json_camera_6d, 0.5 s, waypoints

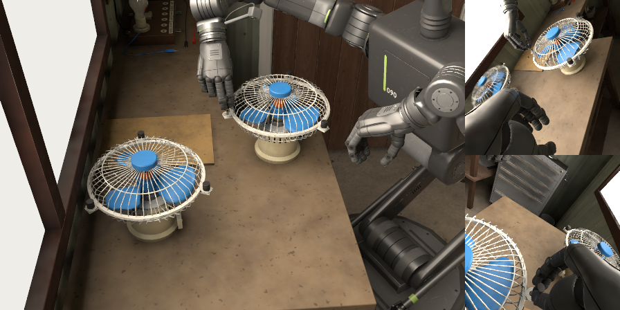R -12 -124 1243, 12 79 60, 2 60 -80, 6, tips 15 36 124, 24 56 125, 7 58 126, -10 43 56, -22 42 51. L 273 1 1031, 1 77 64, 82 36 -45, 25, tips 15 -27 125, 21 -67 125, 5 -66 126, -12 -68 121, -27 -69 109. Base. Camera 1698, -1 -77 -64
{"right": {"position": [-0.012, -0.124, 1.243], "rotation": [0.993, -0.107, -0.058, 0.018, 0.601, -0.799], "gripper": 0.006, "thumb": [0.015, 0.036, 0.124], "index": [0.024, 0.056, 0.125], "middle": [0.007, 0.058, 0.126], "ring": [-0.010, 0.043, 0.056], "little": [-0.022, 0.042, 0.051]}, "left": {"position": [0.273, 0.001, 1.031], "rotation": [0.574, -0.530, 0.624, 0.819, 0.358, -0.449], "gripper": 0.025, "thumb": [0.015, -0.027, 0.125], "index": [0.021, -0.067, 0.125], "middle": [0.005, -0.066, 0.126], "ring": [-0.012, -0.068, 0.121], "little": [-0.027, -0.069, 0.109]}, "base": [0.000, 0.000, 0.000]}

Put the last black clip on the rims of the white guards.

{"right": {"position": [-0.011, -0.116, 1.249], "rotation": [0.995, -0.088, -0.041, 0.019, 0.588, -0.809], "gripper": 0.000, "thumb": [0.016, 0.049, 0.120], "index": [0.022, 0.050, 0.123], "middle": [0.006, 0.050, 0.122], "ring": [-0.010, 0.043, 0.056], "little": [-0.021, 0.041, 0.051]}, "left": {"position": [0.273, 0.001, 1.031], "rotation": [0.574, -0.530, 0.625, 0.819, 0.358, -0.449], "gripper": 0.025, "thumb": [0.015, -0.027, 0.125], "index": [0.021, -0.067, 0.126], "middle": [0.005, -0.066, 0.126], "ring": [-0.013, -0.067, 0.121], "little": [-0.028, -0.069, 0.109]}, "base": [0.000, 0.000, 0.000]}
